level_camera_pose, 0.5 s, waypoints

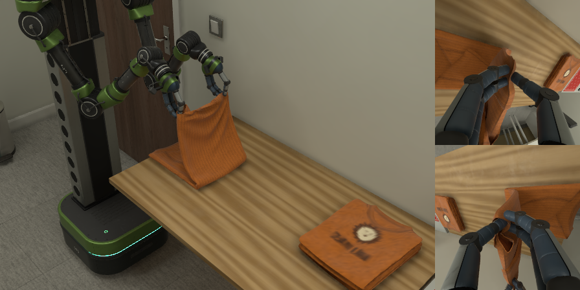R -149 1038 1675, 26 92 -29, -63 39 67, 0, tips 0 -8 144, 12 2 146, -12 3 146. L 15 1038 1826, 33 92 -20, 78 -39 -49, 0, tips 0 13 145, 12 -5 147, -12 -5 147. Base. Camera 2109, 0 58 82, 100 0 0
R463759669526592471437539567000t500500500i500500500m500500500 L504760707533592480578461451000t500500500i500500500m500500500 B500500500

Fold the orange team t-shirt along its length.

R464756667525593472437538568000t500526485i500480488m500479488 L505756705532593480579462451000t500472484i500523487m500522488
